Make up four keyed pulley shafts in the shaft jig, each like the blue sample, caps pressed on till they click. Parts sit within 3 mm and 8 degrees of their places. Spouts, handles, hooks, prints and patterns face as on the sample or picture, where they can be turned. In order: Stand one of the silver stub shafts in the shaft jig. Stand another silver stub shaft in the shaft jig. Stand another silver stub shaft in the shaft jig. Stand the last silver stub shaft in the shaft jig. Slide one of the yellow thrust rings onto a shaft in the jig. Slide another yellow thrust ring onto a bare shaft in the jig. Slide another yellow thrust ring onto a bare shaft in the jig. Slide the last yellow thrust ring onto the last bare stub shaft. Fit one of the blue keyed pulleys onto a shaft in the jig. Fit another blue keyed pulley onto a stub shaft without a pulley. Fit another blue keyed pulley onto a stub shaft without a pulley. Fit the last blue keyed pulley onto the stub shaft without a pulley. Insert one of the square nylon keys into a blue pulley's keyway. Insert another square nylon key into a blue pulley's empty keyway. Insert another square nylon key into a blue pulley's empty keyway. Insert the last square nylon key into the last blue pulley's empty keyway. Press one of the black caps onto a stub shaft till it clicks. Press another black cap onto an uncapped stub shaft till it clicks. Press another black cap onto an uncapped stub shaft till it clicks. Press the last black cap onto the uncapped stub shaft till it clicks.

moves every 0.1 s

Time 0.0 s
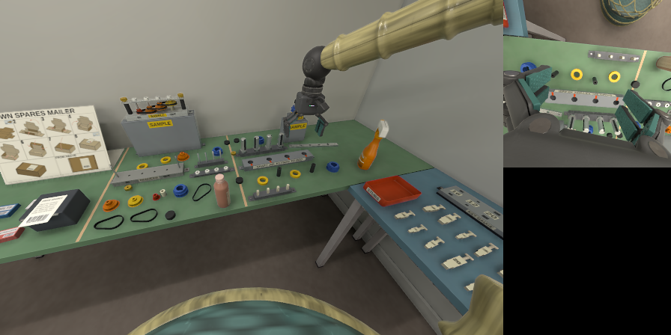C541 R546578392500600501400500495112e609479299

hold
B501500505
B503500516
B506500532
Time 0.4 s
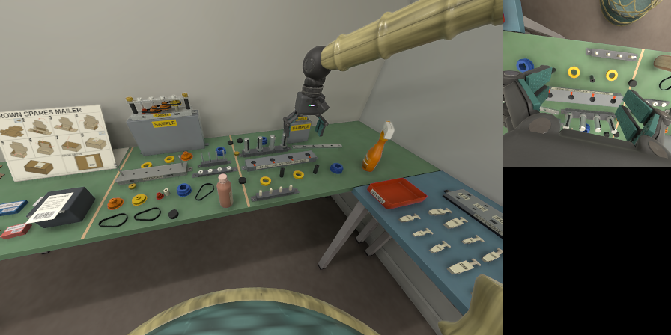C541 R546578392499600501400499495112e610479297

R497501502 B508500546
B510501558
R497499500 B511501566
B512501569
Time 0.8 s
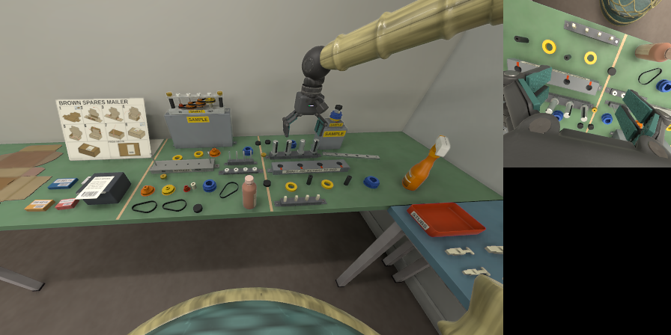C541 R546578392499600501400499495112e609479299

B512501569
B512501565
B511501557
B508500544
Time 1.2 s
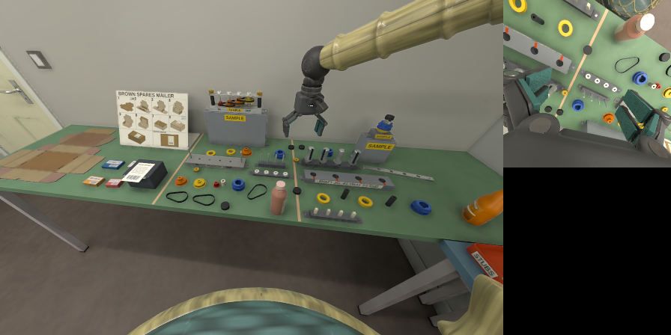C541 R545578392500600500400500495112e610479296

R501500499 B505500530
R502499498 B503500515
R502499498
hold
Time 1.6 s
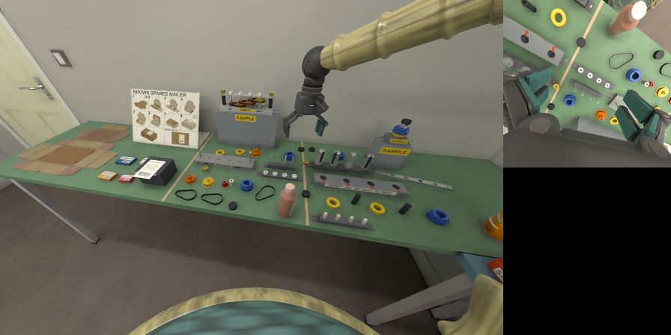C541 R546578392500600501400500495112e609479299

hold
hold
hold
R500500500
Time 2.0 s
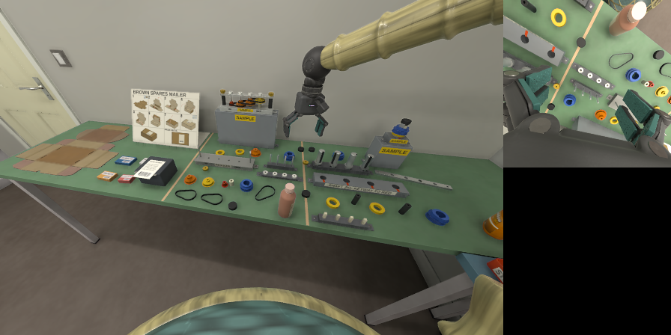C541 R546578392500600501400500495112e609479298

hold
hold
hold
R506505505
R514511511500499500460
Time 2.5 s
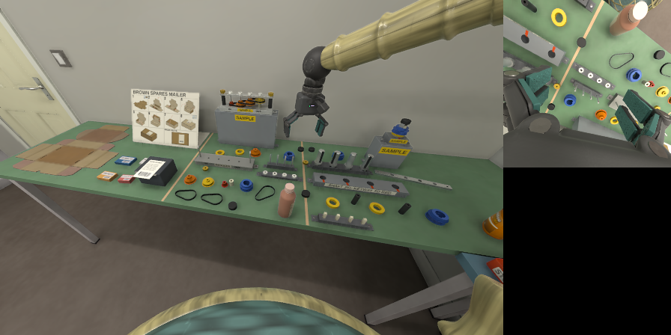C541 R547579393500600501400500495112e610479299

R523518517500498500460
R529523522500498500460
R532525525500498500460e514521515
R533525525500498500473e515522516
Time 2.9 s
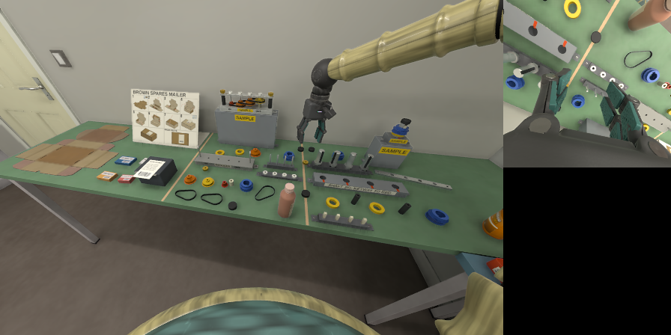C541 R559588402499600500400499492056e614486305

R534525525501498500500e513521515
R533525525501498500500e511520514
R532525524501498499500e510522515
R532525524501498499500
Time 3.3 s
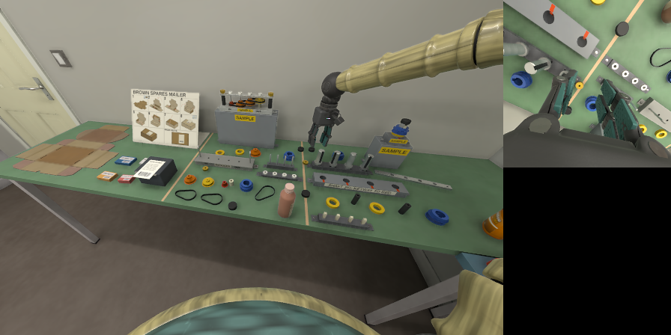C541 R574599413499600501401500489044e620496311

R530523522500498500500
R525519519500498500500
R518513514
R511508508501499499500
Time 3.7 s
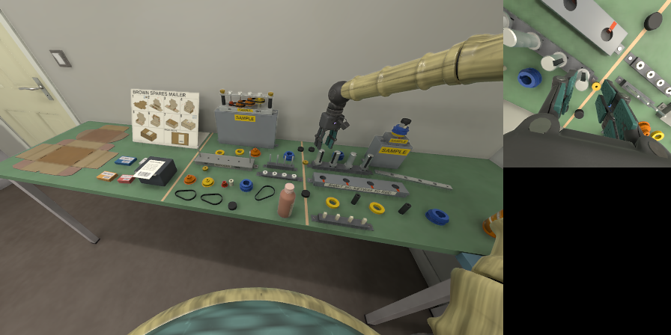C541 R584608421499600500401499486044e622504317

R504503503
hold
R499500500
hold
hold
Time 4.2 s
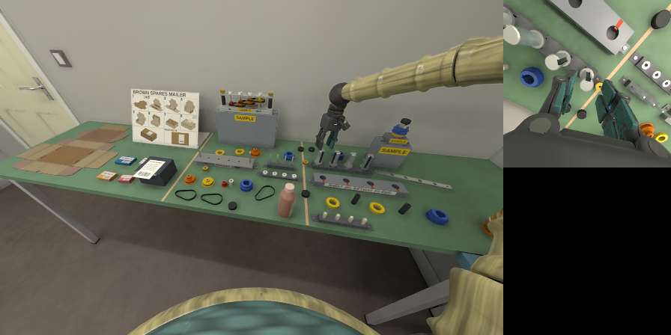C541 R586609423500600501401500486044e622505317

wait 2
R498498500
hold
R499499499
R500500499
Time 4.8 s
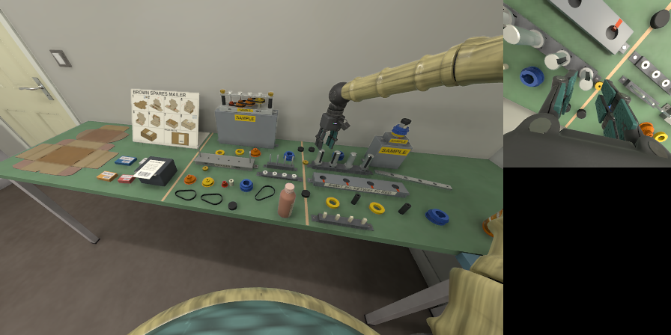C541 R586609422500600501401500486044e622504317

hold
R500507501
R499519503500499500500e502511508
R499526503
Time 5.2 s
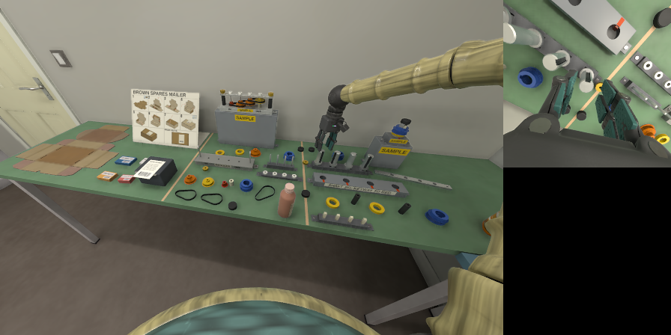C541 R586613423500600501401500485044e623507319

R500526501500499500500
R500518499
R499508499
hold
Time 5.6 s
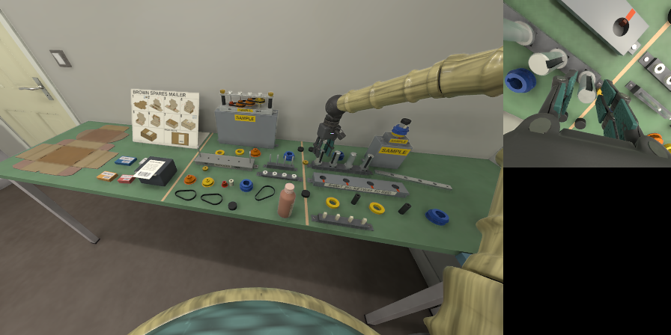C541 R586621423500600501401500484044e622510322

hold
R500500500500500500477
hold
hold
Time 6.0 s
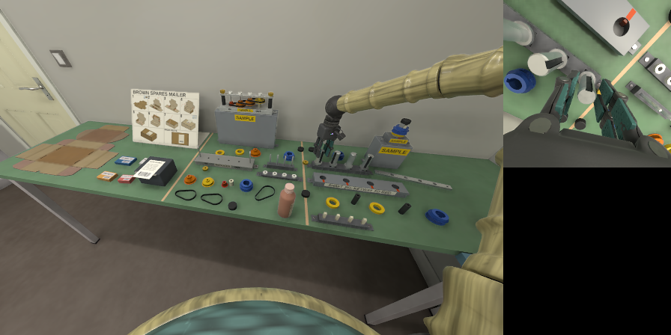C541 R586621423500600501401500484038e622510322

hold
R500497500
R500486500
R499474499
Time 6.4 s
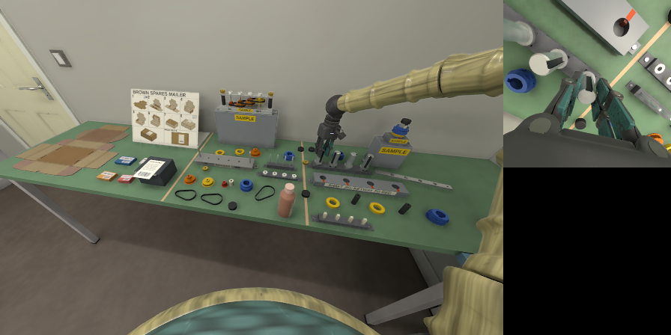C541 R586620423500600501401500484027e622509321

R498468496500501500500e502488488
R497470490500503500500e504488486
R497479476500508500500e507483479
R496487462500513500500e508477471
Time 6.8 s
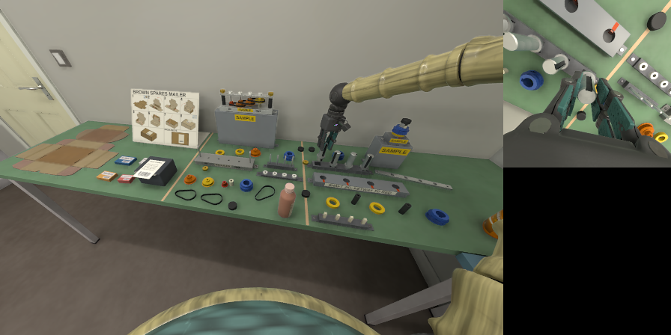C541 R586609418500600501400500490027e624503314

R494492452500516500500e508476467
R494495449500517500500e507477467
R495500456499515500500
R496504467499511500500
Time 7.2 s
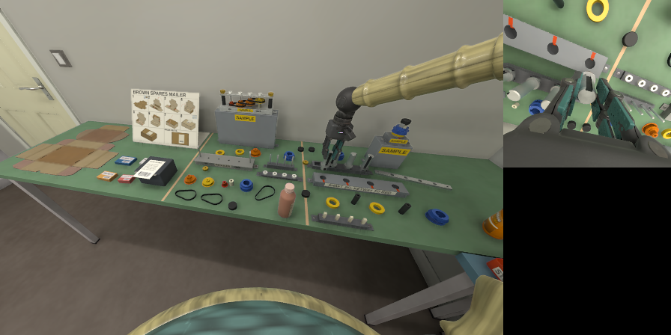C541 R584607398500600502401500514027e627493301

R497510482499506500500
R498513494
R500509500
hold
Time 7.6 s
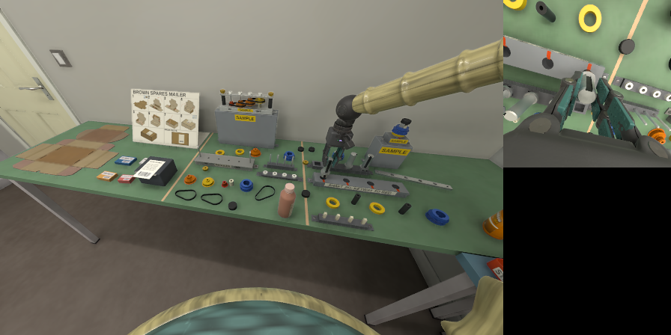C541 R583612394500600500402500519027e626492300

hold
hold
R499498499
R499500499500501500500
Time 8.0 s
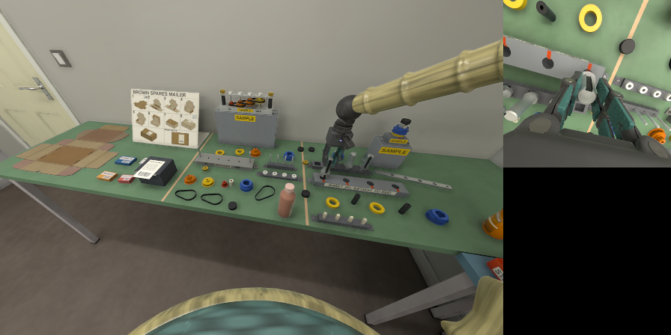C541 R583612394500600501402500519027e626492300

R500502498
R499503498e503503501
R499504499
R500504500
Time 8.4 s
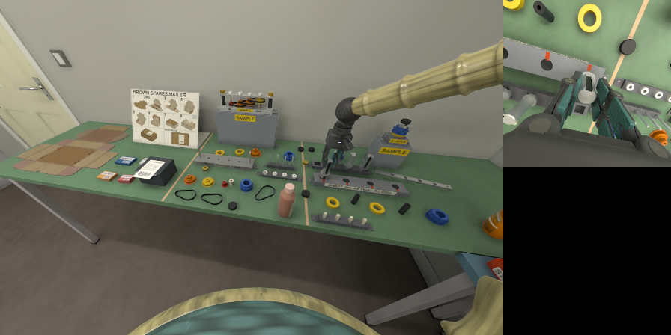C541 R583614393500600501402500520027e627493301

R500504500
R499504499
R499504499
R499504500
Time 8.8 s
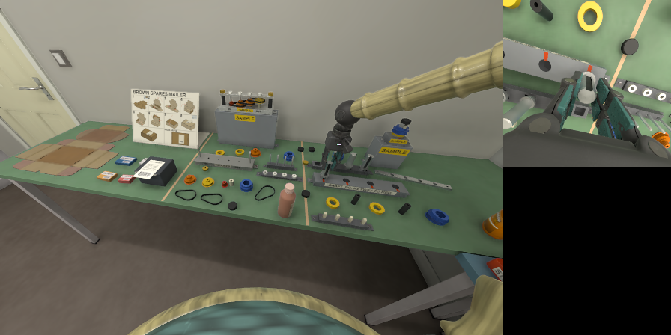C541 R583616393500600501402499520027e626494302

R499504500
R499504499
R499502499
hold
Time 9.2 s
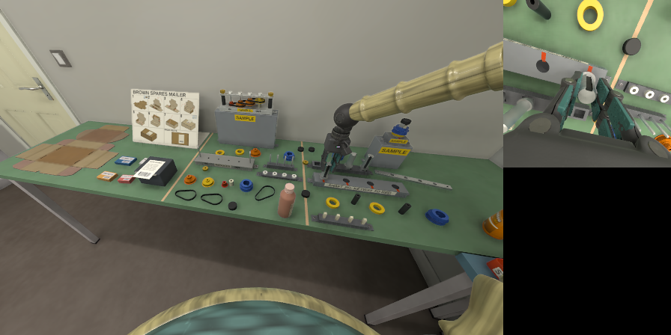C541 R583619393500600500402500520027e626494303

hold
R500500500
R500502500
R499503500
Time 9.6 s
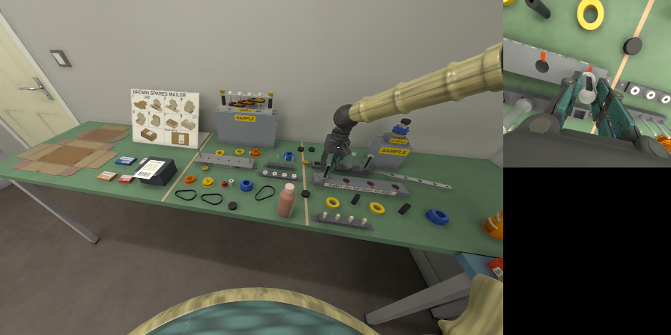C541 R583620393500600501402499520027e626495303

R499503499501500500517
hold
R500500499500500500500
R500500500
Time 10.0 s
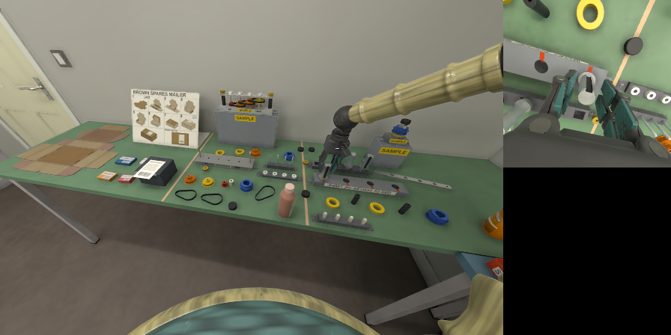C541 R583621394500600501402499520044e626495304

R500498500
R499488500
R500478500500501500500e503495490
R503477504500505500500e502495492
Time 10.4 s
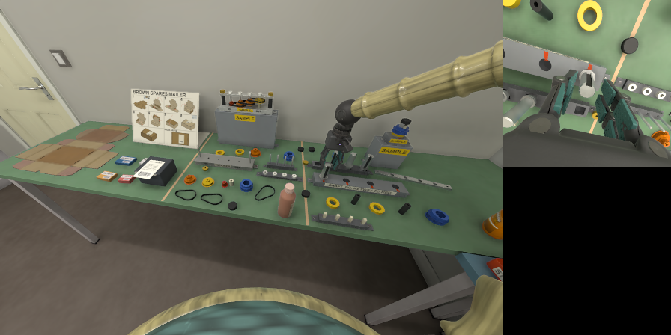C541 R584615394499600501402499521044e626493301

R508483510500510500500e498496497
R516489522500518500500e492498505
R523493530499527500500e488500512
R527497534500532500500e487502517
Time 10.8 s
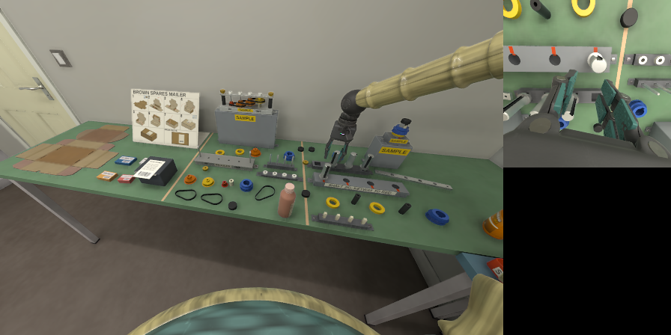C541 R592610404499600501414499551044e624492303

R528500534500532499500e486504519
R527501532500530499500
R524501529500528500500
R517500522501521500500
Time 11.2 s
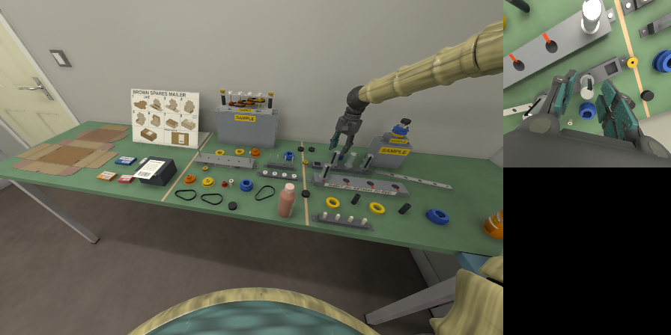C541 R603610417499600500444499583044e618495312

R511500513501513499500
R504499506501506499500
hold
R500499500
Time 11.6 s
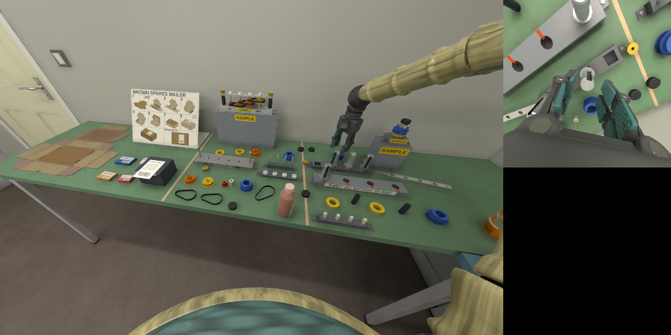C541 R605610420500600501451499587044e616496314

hold
hold
hold
R499511500
R500522500e503511508
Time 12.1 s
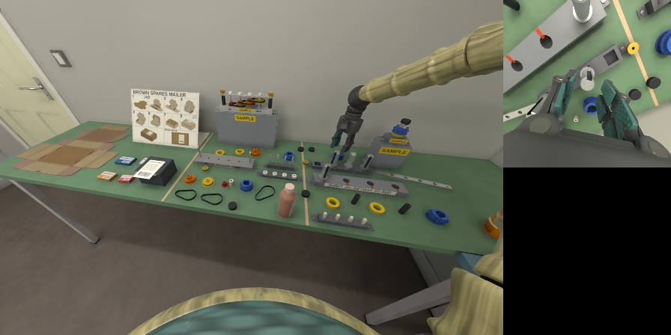C541 R605612420500600501451499587044e616496315

R500525500e504512509
R500521500
R499511500
R498503499500500500477
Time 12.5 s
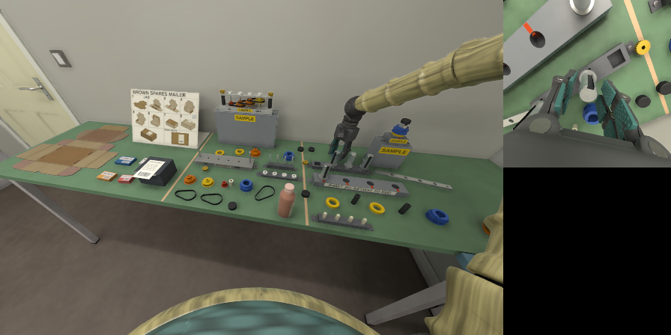C541 R605621420500600501451499587044e616500318

hold
hold
R500500500
hold
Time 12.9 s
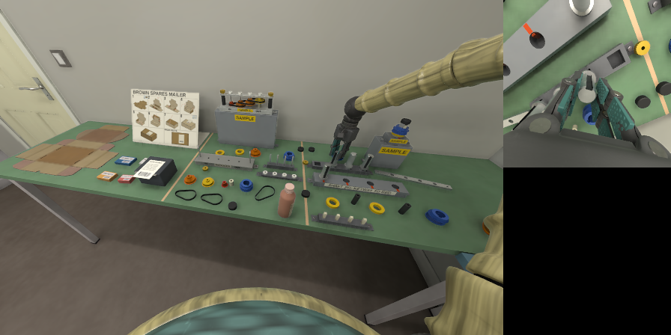C541 R605621420500600501451499587027e616500318

hold
R499499500
R499490500
R499479499
R500474496500498500500
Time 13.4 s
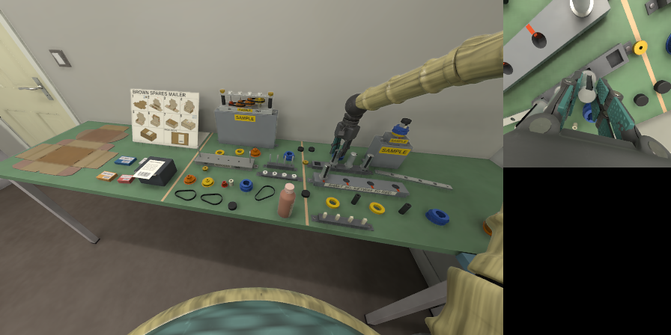C541 R605619420500600501451499587027e616498316

R500475492500494500500
R502482482500485500500e516493479
R503488471500477500500e525494471
R505492464500472500500e530497467
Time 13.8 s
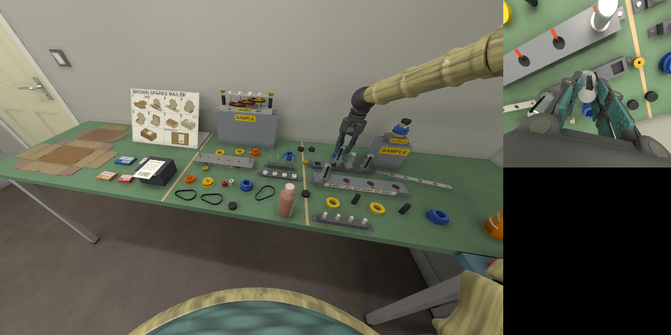C541 R606610412500600501434499575027e622495307

R504493461500470500500
R503495461500469500500
R504497463500470500500e530504467
R504499467499474500500e527507472
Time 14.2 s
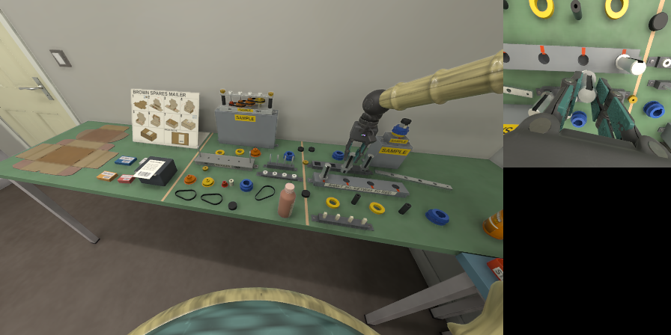C541 R608609396500600502407499538027e635495292

R503501475499480500500e520507479
R501506486499489500500
R499509495500496500500
R499506499
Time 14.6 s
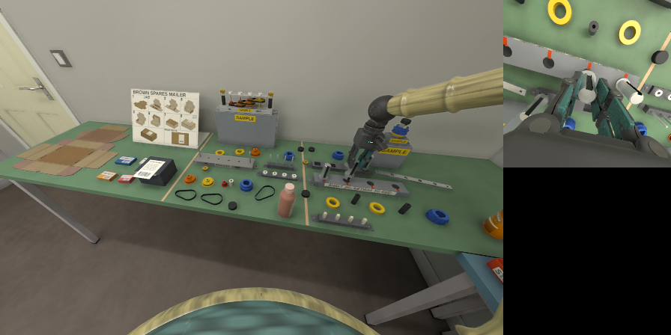C541 R609612389500600501402499519027e641497287

hold
hold
hold
hold
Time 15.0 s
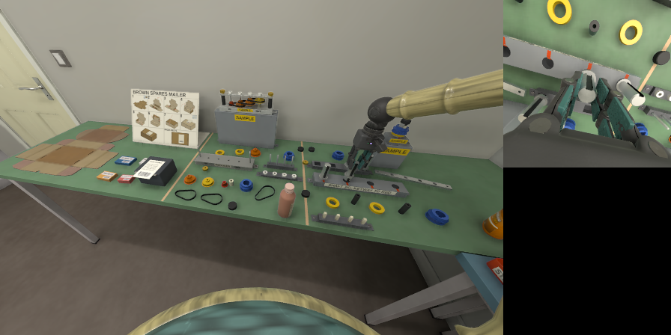C541 R609612389500600501402499519027e641497287

R500501500
R500503500
R500504500
R499504500
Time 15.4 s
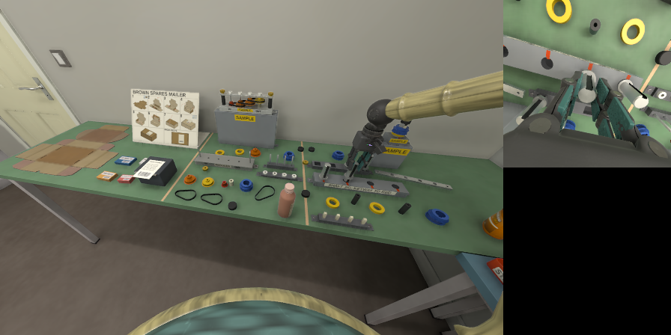C541 R609614389500600501402499519027e641498288

R499503500
R499503499
R499504499
R499504499
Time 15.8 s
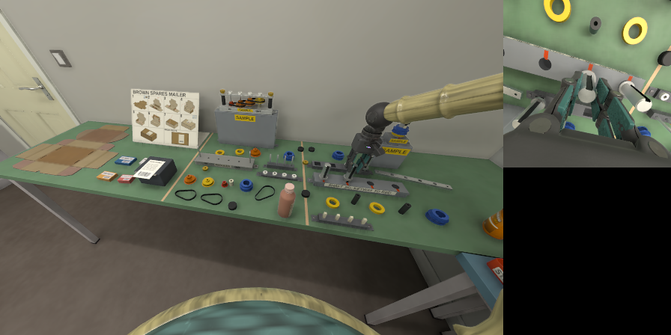C541 R609617389500600501402499519027e641498289

R499504500
R499504500
R499504500e502504503
R499502499
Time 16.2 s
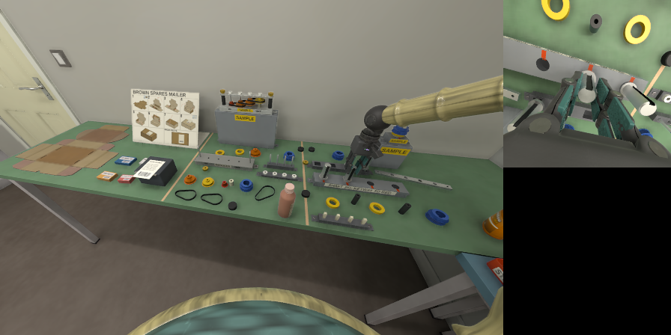C541 R609619389500600501402500519027e641500290

R500500499
hold
R499498500
hold
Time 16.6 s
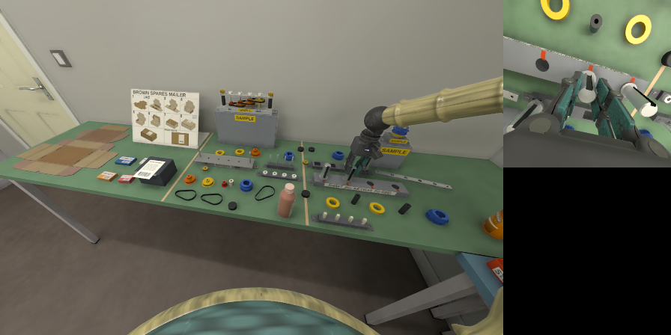C541 R609620389500600501402499519027e641500290

R499499500
R499501499
R499503499500500500517
hold
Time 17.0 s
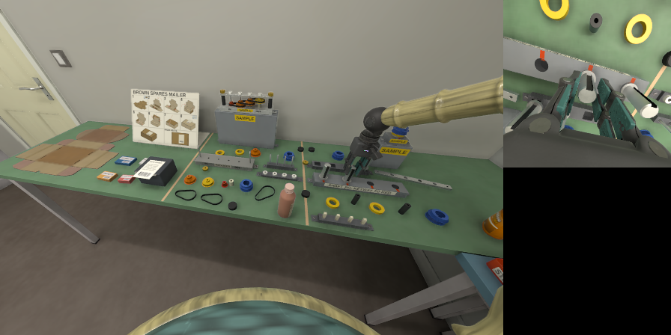C541 R609621389500600501402499519041e641500291

R500501500
hold
R500496500
R499486499
